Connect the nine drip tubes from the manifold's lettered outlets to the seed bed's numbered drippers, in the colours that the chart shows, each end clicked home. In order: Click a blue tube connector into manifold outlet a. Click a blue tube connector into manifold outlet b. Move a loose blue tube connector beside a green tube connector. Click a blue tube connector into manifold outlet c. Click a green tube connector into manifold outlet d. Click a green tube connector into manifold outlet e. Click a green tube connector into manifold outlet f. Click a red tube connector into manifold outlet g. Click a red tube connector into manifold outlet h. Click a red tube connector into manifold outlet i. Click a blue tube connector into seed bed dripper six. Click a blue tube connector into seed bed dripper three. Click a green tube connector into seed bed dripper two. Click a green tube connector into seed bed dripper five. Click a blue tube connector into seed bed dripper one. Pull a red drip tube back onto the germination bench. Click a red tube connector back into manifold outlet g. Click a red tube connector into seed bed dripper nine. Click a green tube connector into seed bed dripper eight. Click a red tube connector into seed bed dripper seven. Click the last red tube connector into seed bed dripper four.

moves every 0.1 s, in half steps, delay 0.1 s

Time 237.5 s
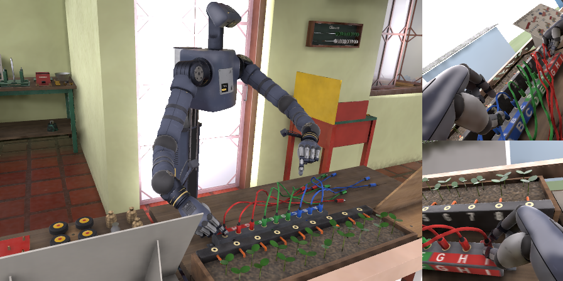C518 R513637461572568514528490404000t515536624i517557627m506545563r490543556l478542551e459610555 L583614525481578440524563574015t515474624i515432625m507456574r490460566l478461560e595583648

R501532504503500503500
hold
hold
hold
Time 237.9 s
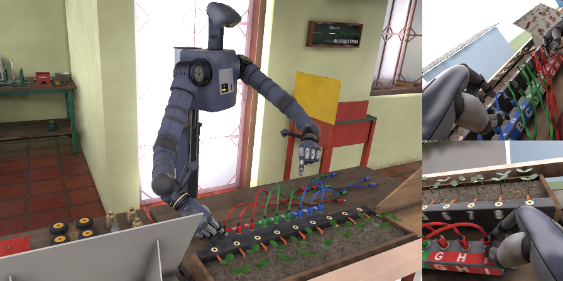C518 R513638461572568514528490405000t517536624i516558627m506545563r490543556l478542551e459610555 L583614525481578440524563574015t515474624i515432625m507456574r490460566l478461560e595583648

hold
R501514502507498504500
R502506501510498506500t501525489i505469486
R502500499510500506500t500509497i501489497
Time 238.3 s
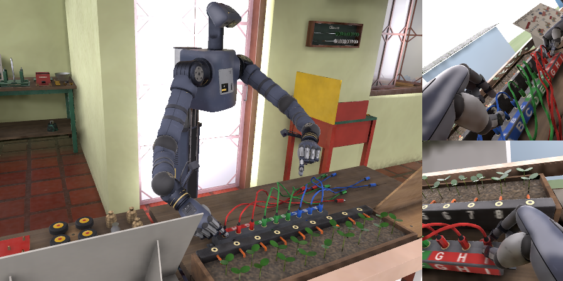C518 R513638461571568516529493404000t517536624i516558627m506545563r490543556l478542551e459610555 L583614524481578440524563574015t515474624i515432625m507456574r490460566l478461560e595583648

R502498499509500504500t501500500i500501500
R502498501t501499500i500502500
Rt501498500i500503500
R500498500t501497499i500503499
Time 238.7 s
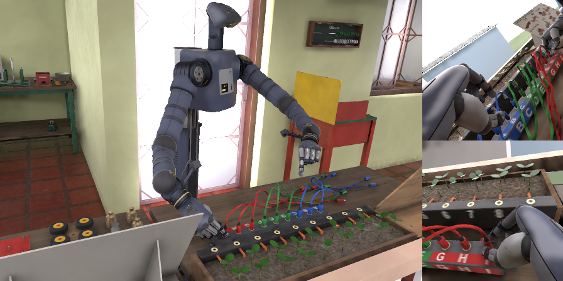C518 R513638461570569519529498404004t517534625i516561627m506545563r490543556l478542551e459608553 L583615524481578440524562574015t515474624i515432625m507456574r490460566l478461560e595583648

Rt499488500i499511498m500500502r500500503l501499504
Rt499491500i499509498m500499507r500499504l500499503
Rt498495500i499505499m500499505r500498507l501498506
Rt499500500i500499500l500499503
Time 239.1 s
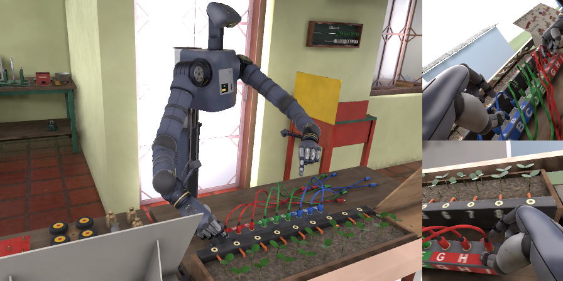C518 R513637461570569519529498404017t516525624i515570625m506544568r490542559l478540554e459608553 L583614524481578440524562574015t515474624i515432625m507456574r490460566l478461560e595583648

Rm500499504r499501503l500500503
Rr500500502l500500502
Rr500500502
Rm500500502r500499502
Rm500501502l501500501
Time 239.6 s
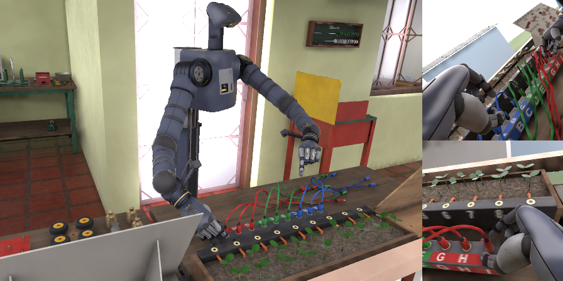C518 R513637461570569519529498404015t515525624i515568626m506542573r490541565l478539558e459608553 L583615524481578440524562574015t515474624i515432625m507456574r490460566l478461560e595583648

R500498500
R494486500 L500494500
R485472500 L501486502e513482501
R477452506497500503500 L502478508
R473434515494502508500 L503474512
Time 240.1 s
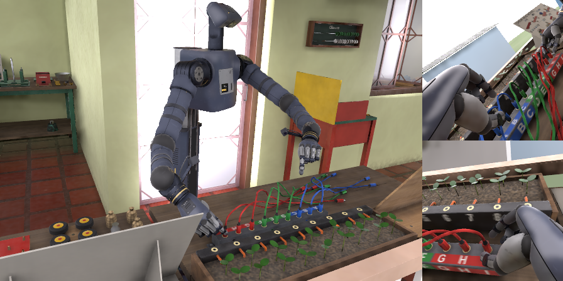C518 R511633461570569519529498404015t515525624i515568626m506543574r490540566l479539559e457607553 L584613524481578440524562574015t515474624i515432625m507456574r490460566l478461560e596581648

R480422532492502510500 L505470519
R489418551491502513500 L506468523
R501424568491502515500 L509470527
R515434579491502515500 L510472528
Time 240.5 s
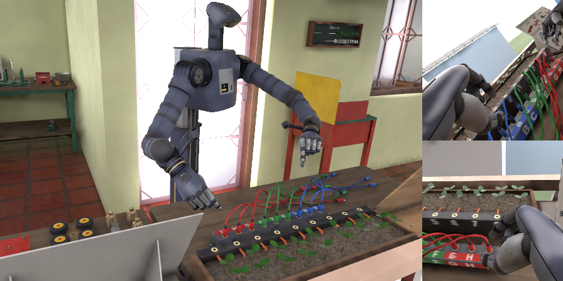C518 R507616469564576513527494404015t515525624i515568626m506543574r490540566l479539559e448607557 L585606528482578440524563574015t515474624i515432625m507456574r490460566l478461560e602576652

R523446585491502513500 L510474528
R527454588493500512500 L509476527
R532460591493500512500 L509480525
R537466592491502515500 L508484521
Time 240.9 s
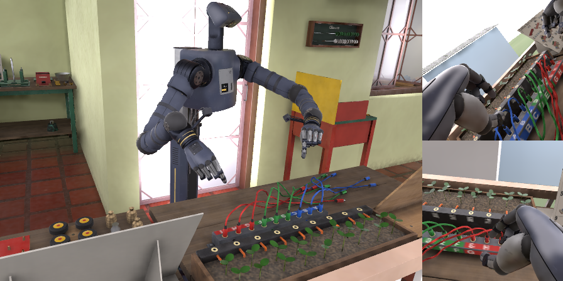C518 R512605488555583506526490404015t515525624i515568626m506543574r490540566l479539559e442609565 L587601534482578440524563574015t515474624i515432625m507456574r490460566l478461560e608571658

R541472591491502515500 L504488515
R540474589491502515500 L504492509
R537480577491502513500 L503496505
R531486562493500512500
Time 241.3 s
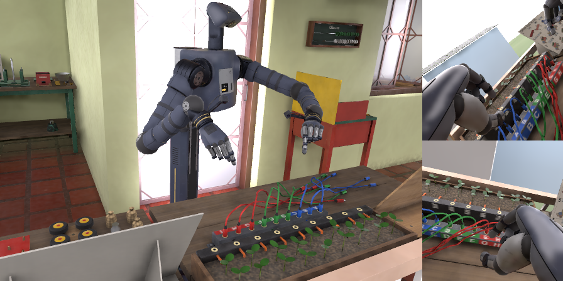C518 R520599507546589498525485404015t515525624i515568626m506543574r490540566l479539559e440611569 L588598537481578440524563574015t515474624i515432625m507456574r490460566l478461560e611568662

R522490546495500512500
R516494529494500510500
R508498514497500505500
R502498506
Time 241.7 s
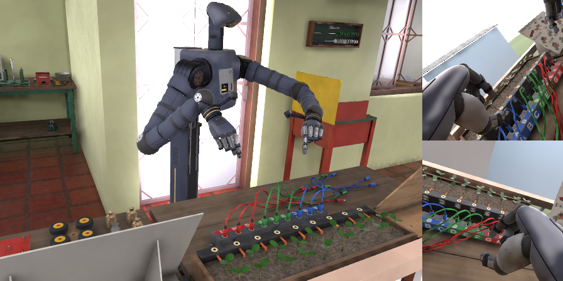C518 R524597516539592493525482405015t515525624i515568626m506543574r490540566l479539559e442610566 L588598538481578440524562574015t515474624i515432625m507456574r490460566l478461560e611568662

hold
hold
hold
L499500502
L495500505501502504500
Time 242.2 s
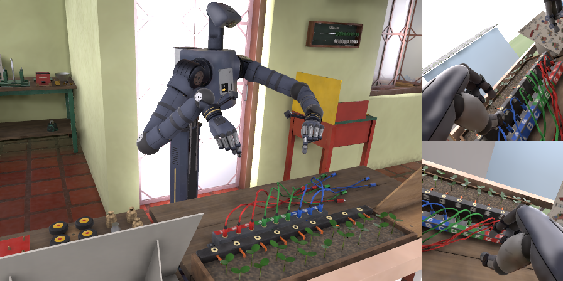C518 R524597516539592494525483405015t515525624i515568626m506543574r490540566l479539559e442610566 L588598538481578440524562574015t515474624i515432625m507456574r490460566l478461560e611568662

L492498510501502510500
L490498515502500514500
L485498523502502516500e499528521
L487496528501502520500e495546528
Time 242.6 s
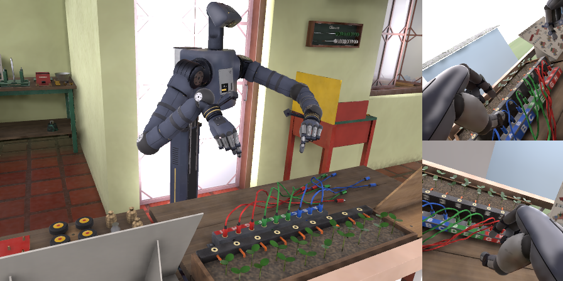C518 R524597516539592494525483405015t515525624i515568626m506543574r490540566l479539559e442610566 L586598540475577441520563575015t515474624i515432625m507456574r490460566l478461560e611570664

L490496534502500524500e495550535
L494494541503500526500e492552539
L502494547503498528500e488556547
L510494555503496528500e483560554
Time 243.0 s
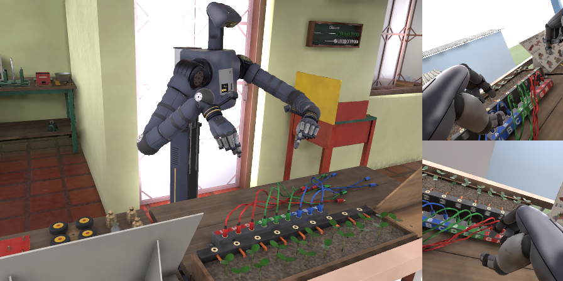C518 R524597516539592494526483405015t515525624i515568626m506543574r490540566l479539559e442610566 L583597548461572443508565576015t515474624i515432625m507456574r490460566l478461560e610580671

L519498563505494528500e481562561
L531502570507490527500e476562566
L542506580511484524500e470560574
L552514588514480523500e465556580
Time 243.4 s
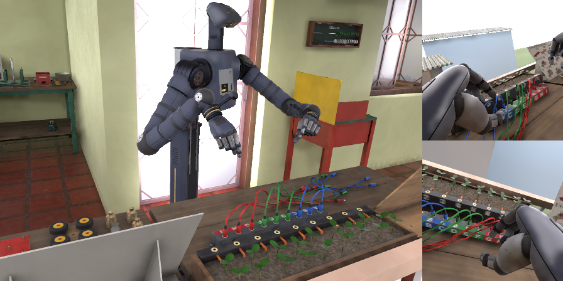C518 R524597516539592494526483405015t515525624i515568626m506543574r490540566l479539559e442610565 L588596563451565443489561579015t515474624i515432625m507456574r490460566l478461560e606593685

L561520598516476521500e460550583
L567526606520472520500e455544588
L570532616523466517500e454534591
L573534626526460514500e450526594
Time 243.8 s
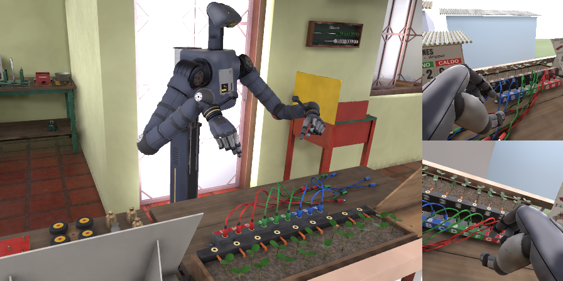C518 R524597516539592494526483405015t515525624i515568626m506543574r490540566l479539559e442610565 L603601585452566441464546581015t515474624i515432625m507456574r490460566l478461560e597604703

R500500500 L575534633528456513500e450516592
L572532640530452511500e449506590
L569528645531450508500e451498588
L564518647532448504500e454488585
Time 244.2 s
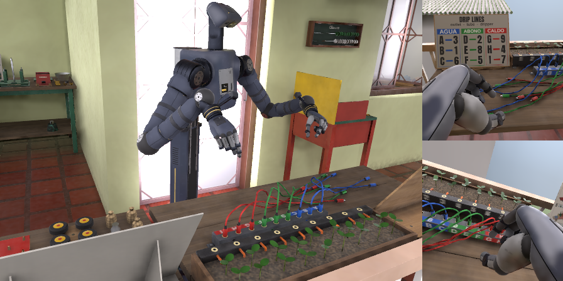C518 R524597516539592494526483405015t515525624i515568626m506543574r490540566l479539559e442610566 L619609616467575442433525570015t515474624i515432625m507456574r490460566l478461560e586608725

L555510645530446502500e455480580
L545502639526448504500e458476575
L535494631522450505500e460472568
L526486621519452501500e464468561
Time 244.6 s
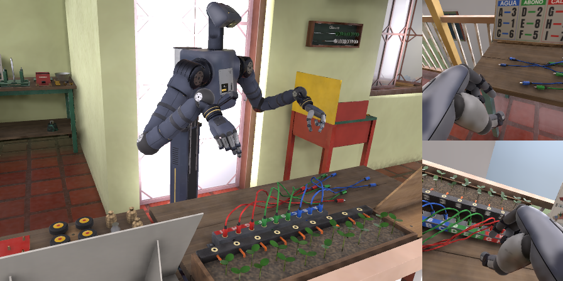C518 R524597516539592494526483405015t515525624i515568626m506543574r490540566l479539559e442610566 L632610648487585449410511541015t515474624i515432625m507456574r490460566l478461560e576605743

L518480609516456498500e469466554
L515476597514462496500e474466548
L512472584514466496500e480464542
L509470572511468495500e484464535
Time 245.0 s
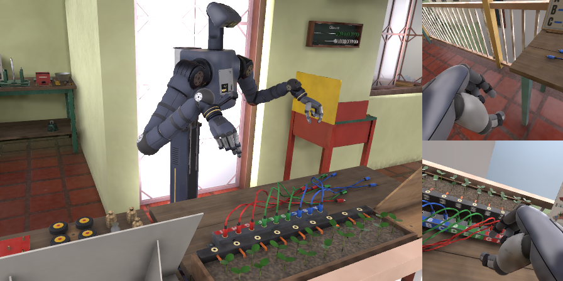C518 R524597516539592494526483405015t515525624i515568626m506543574r490540566l479539559e442610565 L637606672504590457401510511015t515474624i515432625m507456574r490460566l478461560e568598755

L506470561509472494500e487468530
L503474549508478492500e490474523
L501478537506482492500e492478519
L501482527505486495500e495480514
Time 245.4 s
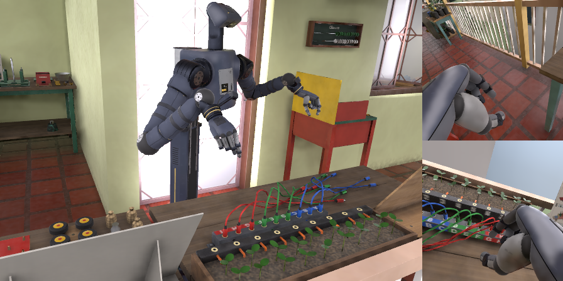C518 R524597516539592494526483405015t515525624i515568626m506543574r490540566l479539559e442610566 L638599685517592465401515492015t515474624i515432625m507456574r490460566l478461560e564591762

L500486516503492497500e498486509
L500492508502496499500e500492508
L501498504500498500500
hold
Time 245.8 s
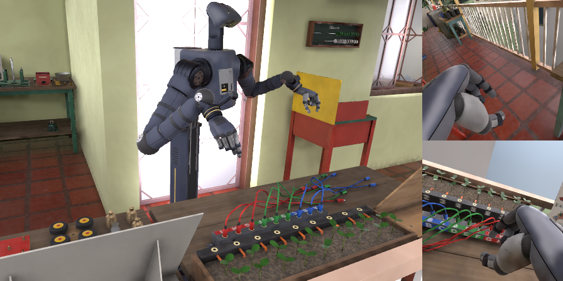C518 R524597516539592494526483405015t515525624i515568626m506543574r490540566l479539559e442610566 L638597688521592467402517487015t515474624i515432625m507456574r490460566l478461560e564588764

L500500500
hold
B499500500
B490500500
B476500500
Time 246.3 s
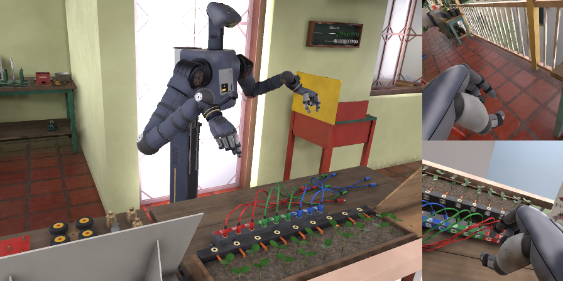C518 R524597516539592494525483405015t515525624i515568626m506543574r490540566l479539559e442610566 L638597688521592467402517487015t515474624i515432625m507456574r490460566l478461560e563588764

B464500501
B462500502
B470500502
B485500502
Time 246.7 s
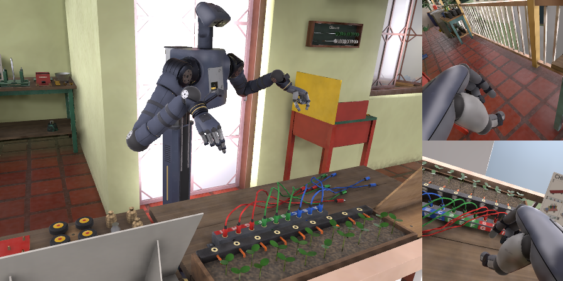C518 R510596525539592493525482405015t515525624i515568626m506543574r490540566l479539559e430610573 L625596697521592467402518487015t515474624i515432625m507456574r490460566l478461560e553588771

B497500498
B501500489
B501500479
L494496502 B500500471
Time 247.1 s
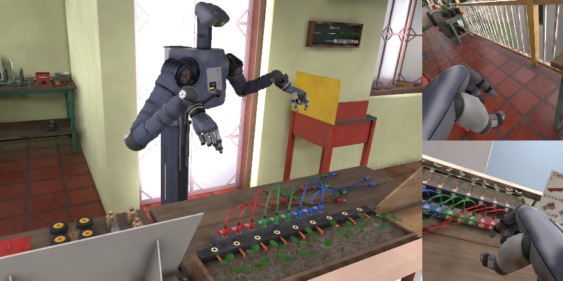C518 R508597525538592493524483404015t515525624i515568626m506543574r490540566l479539559e427610576 L626597695520592467402517488015t515474624i515432625m507456574r490460566l478461560e550588773

R492498502 B500500464
B500500458
L503502497 B500500451
B500500445
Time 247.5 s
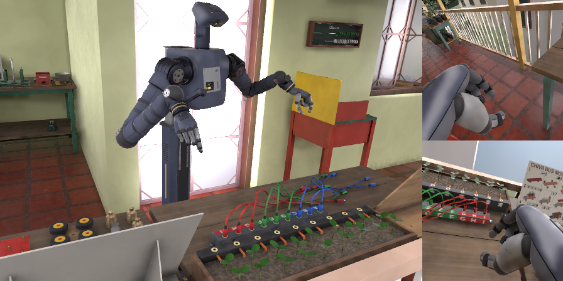C518 R490597523537592489513483402015t515525624i515568626m506543574r490540566l479539559e417610582 L627597678516592465402517500015t515474624i515432625m507456574r490460566l478461560e561588765

L498498499 B501500439
R496500501 B500500435
B500500430
B500500426
